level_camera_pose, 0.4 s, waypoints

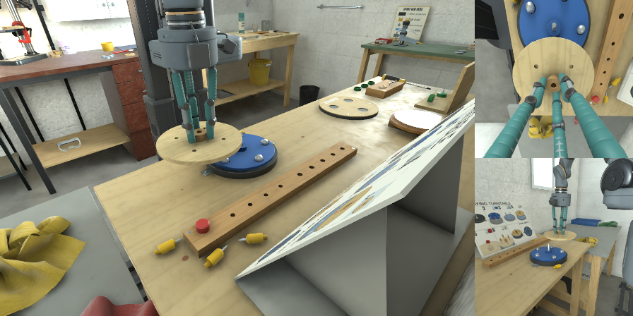R -87 241 482, 0 100 -1, 99 0 -12, 31. Base. Camera 1213, -1 54 84, 100 3 0
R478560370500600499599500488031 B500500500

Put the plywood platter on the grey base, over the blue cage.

R497559386500600500599500488024
